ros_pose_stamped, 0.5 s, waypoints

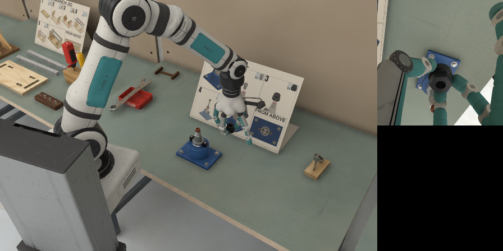R 456 -297 994, 0 1 -100, -67 74 1, 27, tips 0 -21 146, 89 -29 145, 13 18 146, -12 18 146, -89 -29 145. Base. Camera -519 -583 1864, 70 32 -64, 38 -92 -5
pose: {position: {x: 0.4556, y: -0.2966, z: 0.9940}, orientation: {x: -0.359, y: 0.933, z: 0.005, w: 0.003}}
gripper: {position: 0.0275}
thumb: {thumb_x: 0.0000, thumb_y: -0.0215, thumb_z: 0.1458}
index: {index_x: 0.0890, index_y: -0.0288, index_z: 0.1448}
middle: {middle_x: 0.0132, middle_y: 0.0178, middle_z: 0.1461}
ring: {ring_x: -0.0125, ring_y: 0.0176, ring_z: 0.1463}
little: {little_x: -0.0891, little_y: -0.0288, little_z: 0.1453}
base: {forward: 0.0000, left: 0.0000, turn_left: 0.000}

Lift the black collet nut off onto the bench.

pose: {position: {x: 0.4614, y: -0.3375, z: 0.9140}, orientation: {x: -0.355, y: 0.935, z: 0.002, w: 0.001}}
gripper: {position: 0.0126}
thumb: {thumb_x: 0.0000, thumb_y: -0.0129, thumb_z: 0.1418}
middle: {middle_x: 0.0062, middle_y: 0.0118, middle_z: 0.1421}
ring: {ring_x: -0.0065, ring_y: 0.0111, ring_z: 0.1423}
little: {little_x: -0.0892, little_y: -0.0292, little_z: 0.1452}
base: {forward: 0.0000, left: 0.0001, turn_left: 0.000}
